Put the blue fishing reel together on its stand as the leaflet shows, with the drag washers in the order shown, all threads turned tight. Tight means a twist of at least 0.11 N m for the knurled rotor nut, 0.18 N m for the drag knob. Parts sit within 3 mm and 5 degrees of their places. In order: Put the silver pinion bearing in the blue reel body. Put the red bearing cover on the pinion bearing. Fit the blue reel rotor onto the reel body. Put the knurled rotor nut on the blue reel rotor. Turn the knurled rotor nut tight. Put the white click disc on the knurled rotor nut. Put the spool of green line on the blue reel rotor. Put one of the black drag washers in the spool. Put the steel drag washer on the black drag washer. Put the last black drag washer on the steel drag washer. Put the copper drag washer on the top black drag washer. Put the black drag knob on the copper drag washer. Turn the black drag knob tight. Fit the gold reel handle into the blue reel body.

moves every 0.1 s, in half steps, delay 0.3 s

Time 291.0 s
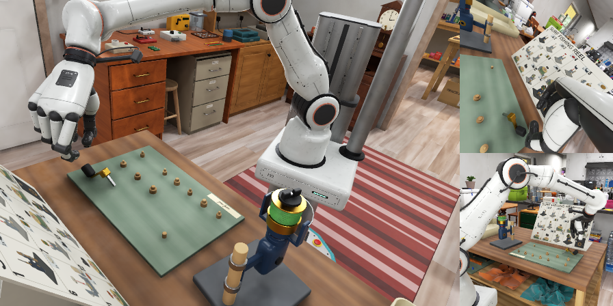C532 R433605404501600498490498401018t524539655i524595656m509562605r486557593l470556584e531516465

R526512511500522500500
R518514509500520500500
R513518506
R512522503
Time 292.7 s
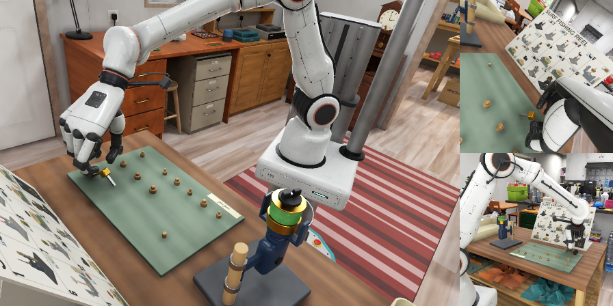C532 R443616406499600498467498406018t524539655i524595656m509562605r486557593l470556584e543508467

hold
hold
hold
Rt500505499i500495500
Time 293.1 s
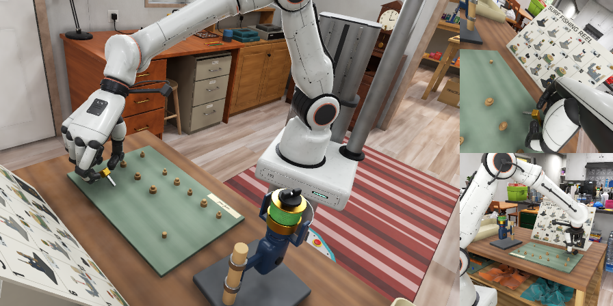C532 R444620406499600498467498406018t524539655i524595656m509562605r486557593l470556584e542508466

hold
Rt500504500
Ri500495500
Rt500501500i501495500
Rt500502500i501495500
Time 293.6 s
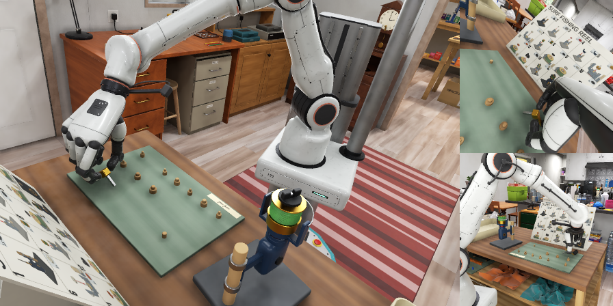C532 R444620406499600498467498406013t524543654i524592657m509562605r486557593l470556584e542508466

Rt500503500i501495500
Rt500503500i500495500
Rt500504500i500495500
Rt500499499i500499499
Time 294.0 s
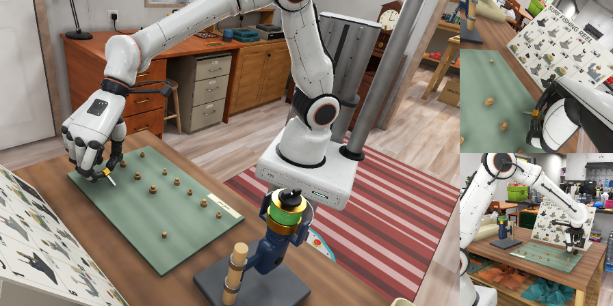C532 R444620406499600498467498406008t524545655i525587657m509562605r486557593l470556584e542508466

Rt501503498i501496497m500500499r500500499l500500499
Rt501507497i501492496m500500495r500500496l501500496
R504502501t501510496i501491495
Rm500500495r500500496l501501496
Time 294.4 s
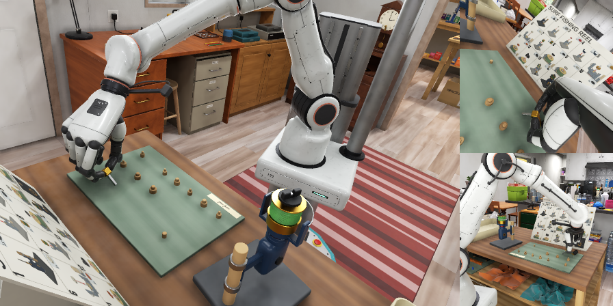C532 R444620406499600498467498406004t524547655i525583657m509562605r486557593l470556584e542508466

Rt501510496i502490496m500500496r499500496l501501496
Rm500500496r499500496
Rm500500496r500501496l500501497
Rm500500496r500501496l500501497
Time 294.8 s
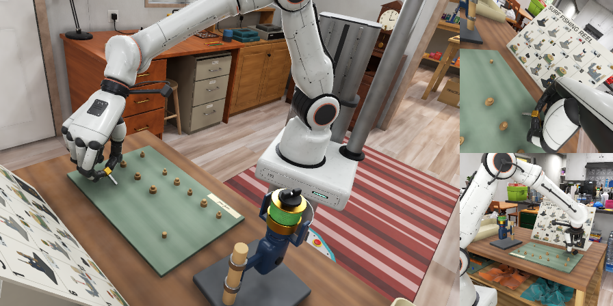C532 R444621406499600498467498406003t525548654i526582656m509562600r486557589l470556580e542508466

Rm500500496r500501496l500501497
R501494502m500500496r500501496l500501497
R503482503
R508466500498500499500m500502498r499502498l500501498
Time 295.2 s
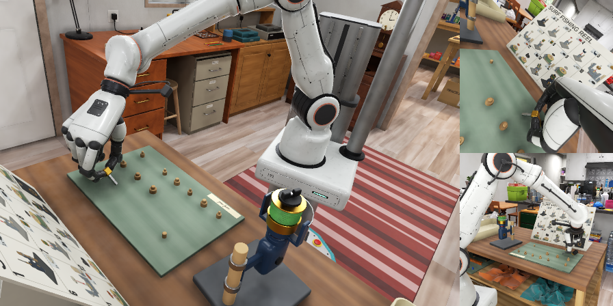C532 R444620406499600498467498406003t525548654i526582656m509562594r486558584l470557576e542508466

R516454494
R531456486495504495500
R554474476490512485500m500501499r500502499
R577490467483518479500
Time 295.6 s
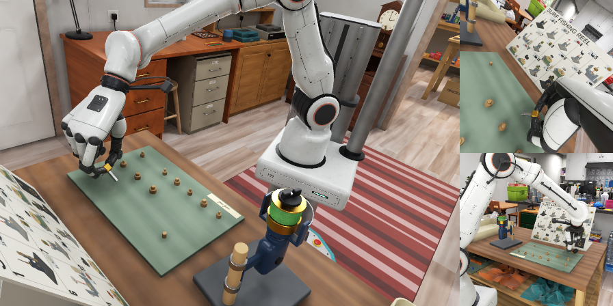C532 R444617406499600497466497406003t524548654i526582657m509562590r486559580l469559573e544508467

R590498460480520476500
R597500456480520474500
R597504456480520474500
R599502457480520476500
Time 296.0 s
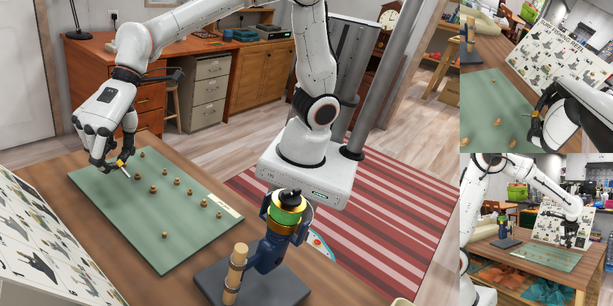C532 R455611400508599490459494409004t524548654i526582657m509564589r486561579l469559572e551504468

R597502456480520476500
R599502457480520474500
R597504458480520474500
R599504457480520476500
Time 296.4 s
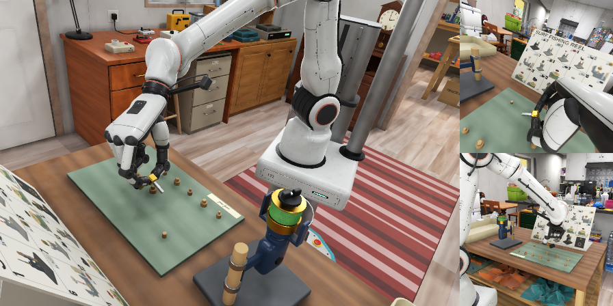C532 R476611390523594473443490418004t524548654i526581657m509565589r486561579l469559572e562500469

R601506457480520476500
R597504458480520476500
R590504458482520476500
R580504458484514481500
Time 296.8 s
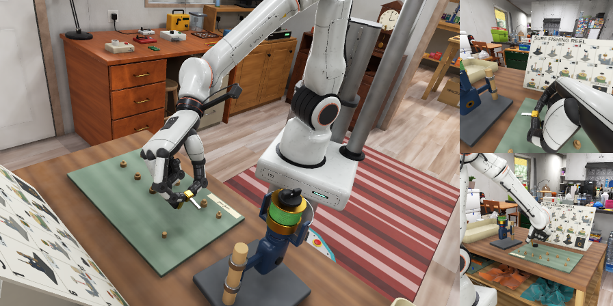C532 R498611379534583455429491430004t524548654i526581657m509565589r486561579l469559572e572498471

R564502457491508489500
R546500463
R533498472
R520500481
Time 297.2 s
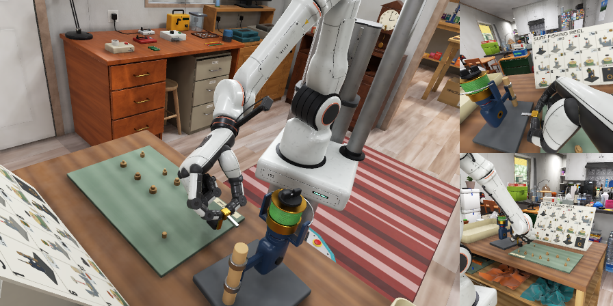C532 R517611369539570440419495441004t524548654i526581657m509565589r486561579l469559572e578497474

hold
hold
R503498503
hold
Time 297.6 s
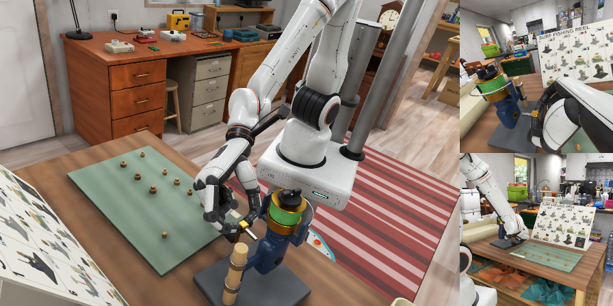C532 R524611362539569439418496443004t524548654i526581657m509565589r486561579l469559572e580497473

hold
hold
hold
R502500501
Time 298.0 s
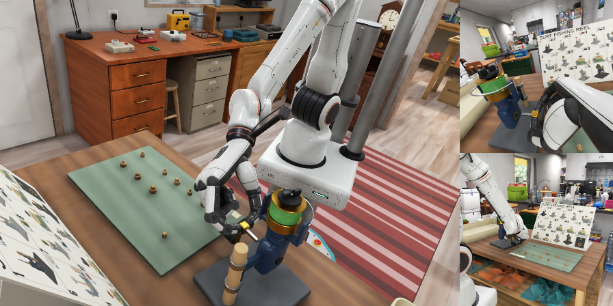C532 R524611362539569439418496443004t524548654i526581657m509565589r486561579l469559572e580497473

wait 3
R506500500
R509500498
R514500495502502501500
R514500494
R514500494
R512500495
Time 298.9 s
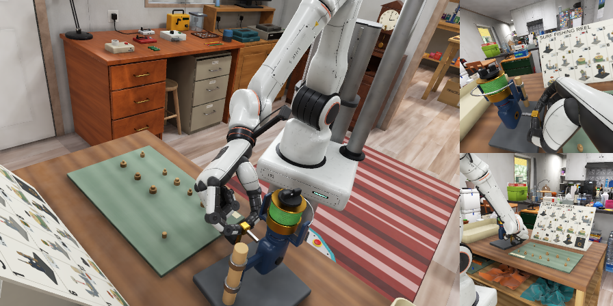C532 R525611361539569439418496443004t524548654i526581657m509565589r486561579l469559572e580497473

R514500495502500501500
R512500493
R510500492
R510500492
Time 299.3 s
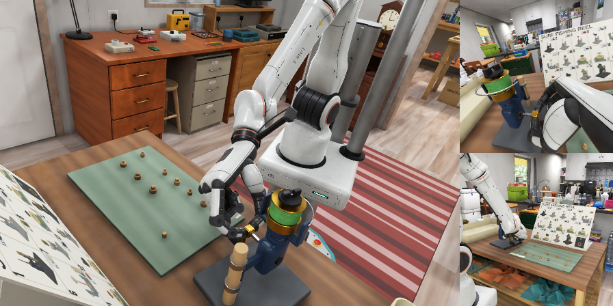C532 R527611360539569439418496443004t524548654i526581657m509565589r486561579l469559572e581497474

R510500492
R510500492
R510500492
R510500492
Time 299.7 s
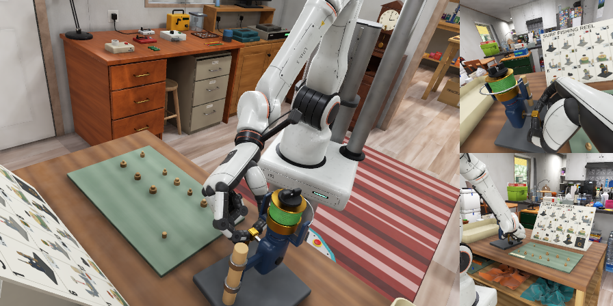C532 R529611358539570440418497443004t524548654i526582657m509565589r486561579l469559572e581497474

R511500491
R511500491
R510500492
R510500492
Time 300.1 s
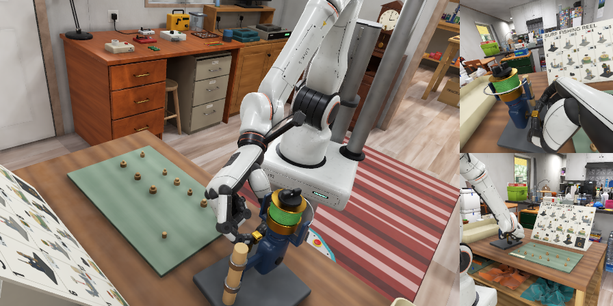C532 R530611356539570440418497443004t524548654i526582657m509565589r486561579l469559572e581497474

R512500493
R512500493
R510498494
hold
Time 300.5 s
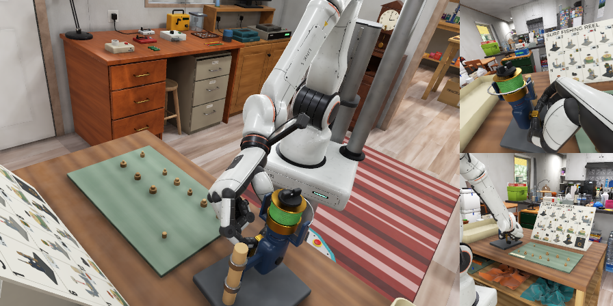C532 R532611354539570440418497443004t524548654i526582657m509565589r486561579l469559572e580497473

R503500503
hold
hold
R504500501
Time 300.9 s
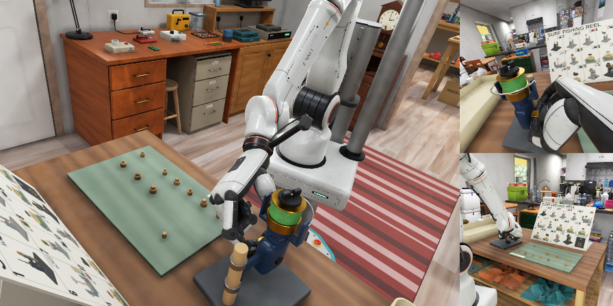C532 R533611353539570440418497443004t524548654i526582657m509565589r486561579l469559572e580497473

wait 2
Rt501505498i501495497
Rt500499500i500499500
Ri500501500
Rt500498500i500501500
Rt500498500i500502500
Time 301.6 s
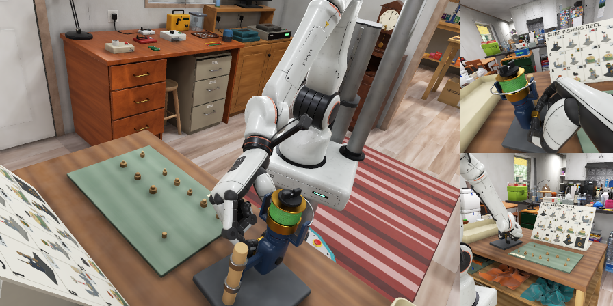C532 R533611353539570440418497443004t524548654i526582657m509565589r486561579l469559572e580497473

Rt500497500i500502500
Rt500493500i499509499m500498506r500498505l501498505
Rt501495500m500497510l500498504
Rt501498500m500497511r500497509l501498508
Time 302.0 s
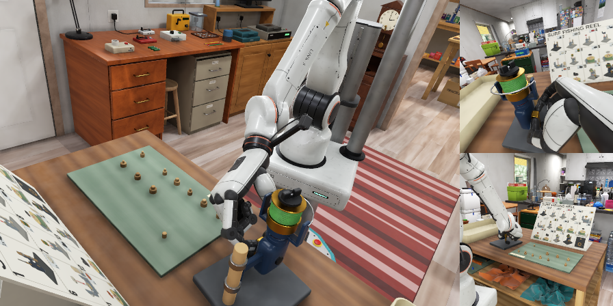C532 R533611353539570440418496443008t524545654i526584657m509565589r486561579l469559572e581497473

Ri499501500m500500509r500499506l501499504
Rm500501506r500500505
R502500501t500500501m500501504r500500503l500500502
Rr500500503
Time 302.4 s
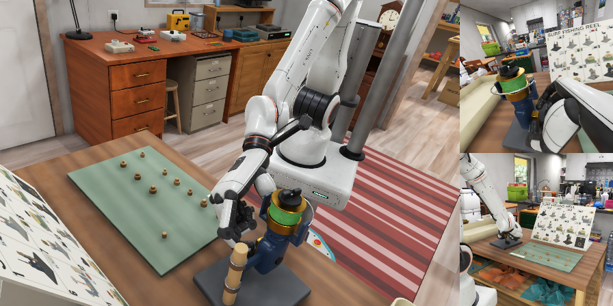C532 R533611353539570440418496443015t524540654i525593656m509561600r486558587l469556579e580497473

Rt500501501r500500503l500500502
R501500504r500499502l501500502
R497498510r500499502l501500502
R494496515l501500502
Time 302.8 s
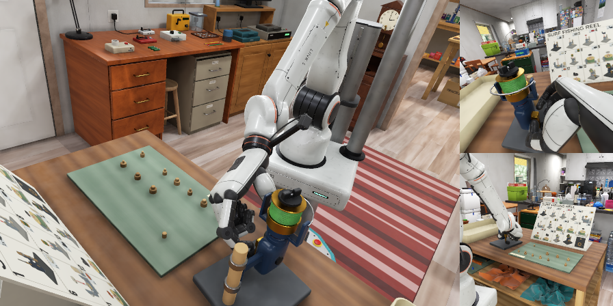C532 R532611353539570440418497443016t524540655i524593656m509562605r486558592l469556581e580497473

R488492522t500500499l500499502
R485490523
R486490521
R492494514t500499500
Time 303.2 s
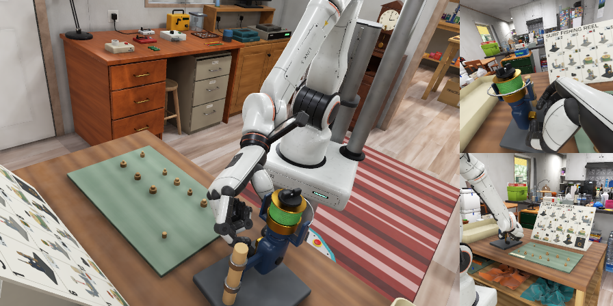C532 R531610356539570440418497443015t524541655i524593656m509562605r486557594l470556584e581497474

hold
hold
hold
hold
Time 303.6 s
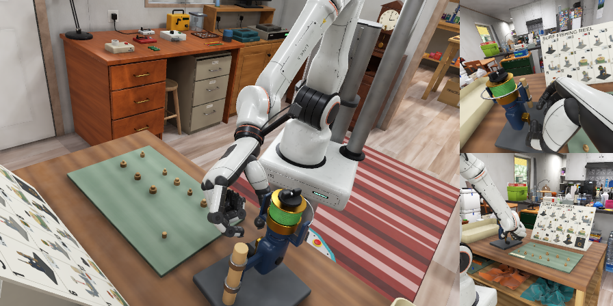C532 R528608359539570440418496443015t524541654i524593656m509562605r486557594l469555585e583497476

R503500503
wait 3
R495492511t499494500i499505500
R485482523t498489504i498511504
R484466537t496487511i497513510
